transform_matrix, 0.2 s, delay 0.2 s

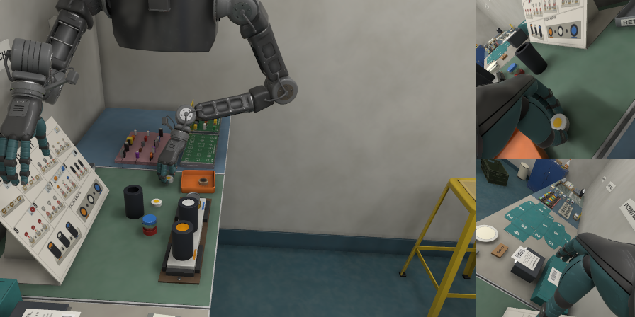R 679 -162 1163, 0 0 -100, 100 0 0, 96, tips 15 -12 123, 21 106 124, 4 106 125, -13 107 122. L 178 21 837, -1 0 -100, -94 34 0, 26, tips 15 -23 125, 24 -64 126, 6 -65 125, -10 -41 58. Base. Camera 1442 264 1626, -88 0 -48, -3 100 5
right matrix: 0.000 1.000 0.000 0.679 1.000 0.000 0.000 -0.162 0.000 0.000 -1.000 1.163; gripper: 0.096; thumb: 0.015 -0.012 0.123; index: 0.021 0.106 0.124; middle: 0.004 0.106 0.125; ring: -0.013 0.107 0.122
left matrix: -0.344 -0.939 -0.005 0.178 -0.939 0.344 -0.004 0.021 0.005 0.004 -1.000 0.837; gripper: 0.026; thumb: 0.015 -0.023 0.125; index: 0.024 -0.064 0.126; middle: 0.006 -0.065 0.125; ring: -0.010 -0.041 0.058
base: 0.000 0.000 0.000

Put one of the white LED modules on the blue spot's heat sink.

right matrix: -0.001 1.000 0.000 0.679 1.000 0.001 0.000 -0.162 0.000 0.000 -1.000 1.163
left matrix: -0.344 -0.939 -0.005 0.179 -0.939 0.344 -0.004 0.021 0.005 0.003 -1.000 0.852; gripper: 0.011; thumb: 0.016 -0.034 0.123; index: 0.023 -0.058 0.125; middle: 0.007 -0.061 0.123; ring: -0.010 -0.041 0.057
